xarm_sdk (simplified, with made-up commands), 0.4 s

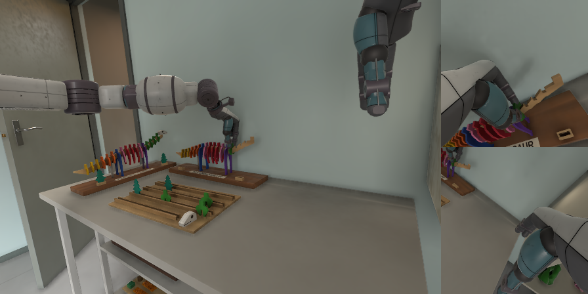R 517 -620 327, 0 0 -100, 100 0 0, 119, tips 21 -14 152, 30 130 154, 6 130 155. L 964 -130 166, 6 0 -100, -100 0 -6, 3, tips 20 -39 153, 24 -71 155, 9 -56 78. Base. Camera 91 -601 338, 84 51 -18, 51 -86 -6
right.set_servo_cartesian([516.6, -619.6, 326.7, 179.9, 0.0, 90.0])
right.set_gripper_position(850)
right.move_thumb(21.3, -13.6, 151.9)
right.move_index(30.0, 129.6, 153.6)
right.move_middle(5.7, 130.2, 154.5)
left.set_servo_cartesian([963.9, -129.5, 166.2, -176.6, 0.1, -90.1])
left.set_gripper_position(25)
left.move_thumb(20.2, -39.4, 153.0)
left.move_index(24.2, -70.9, 154.9)
left.move_middle(9.0, -55.7, 78.3)
base.move(0.0, 0.0, 0.0)

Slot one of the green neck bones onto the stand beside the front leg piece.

right.set_servo_cartesian([517.7, -619.9, 326.4, 180.0, 0.0, 90.0])
left.set_servo_cartesian([964.1, -129.6, 169.8, -176.7, 0.1, -90.1])
left.set_gripper_position(55)
left.move_thumb(20.1, -35.1, 152.9)
left.move_index(23.7, -75.6, 154.7)
left.move_middle(9.0, -55.7, 78.2)
